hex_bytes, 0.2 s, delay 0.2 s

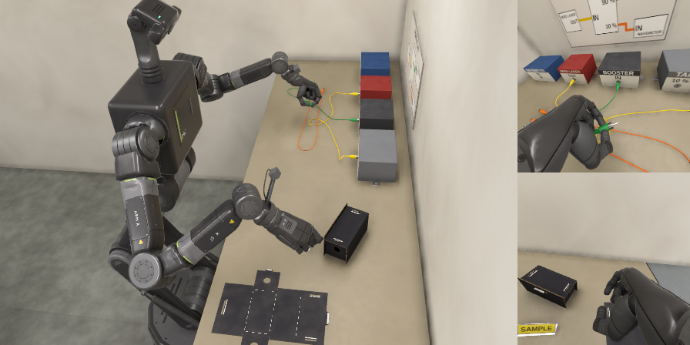R 56 940 875, 22 91 36, 85 0 -52, 12, tips 17 28 106, 18 66 107, 6 44 74, -10 40 66, -22 39 60. L 140 1019 1671, 9 92 -38, -90 -9 -42, 2, tips 18 -34 106, 18 -56 108, 7 -45 63, -11 -43 56, -22 -42 51. Base. Camera 1112, -4 63 78, 100 7 0

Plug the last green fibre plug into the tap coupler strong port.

7E47E27E77F98067FDE0A80080080080080080080080080080080080080080080080482D7E9808803804FFF80080080080080080080080080080080080080080080066E7C06D2
